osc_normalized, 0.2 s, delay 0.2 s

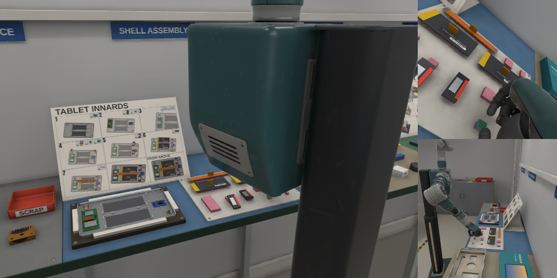R 297 -315 21, 0 0 -100, 97 -26 0, 9, tips 17 29 107, 18 64 108, 6 43 74, -10 40 66, -21 39 59. Base. Camera -290 382 530, 74 -57 -35, -61 -79 0

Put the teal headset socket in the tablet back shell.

[0.000, -0.003, -0.020, 0.000, 0.000, 0.000, 0.79, 0.000, 0.000, 0.000, 0.000, 0.000, 0.000, 0.000, 0.000, 0.000, 0.000, 0.000, 0.000, 0.000, 0.000, 0.000, 0.000, 0.000, 0.000]
